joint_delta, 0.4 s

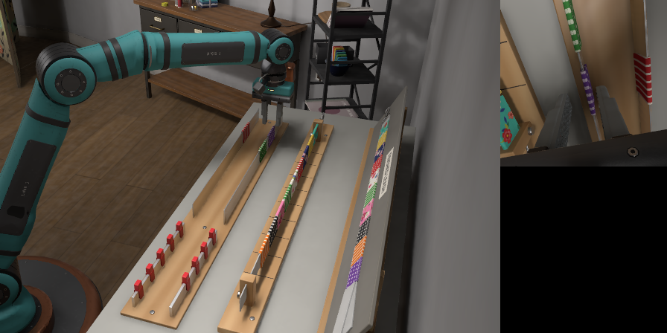R joints -62 23 73 0 84 -46, 443 731 88, 0 0 -100, -95 -33 0, 30. Camera 1203 -444 799, -49 69 -53, 81 59 2

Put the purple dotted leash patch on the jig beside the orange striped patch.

R492510537503452508500
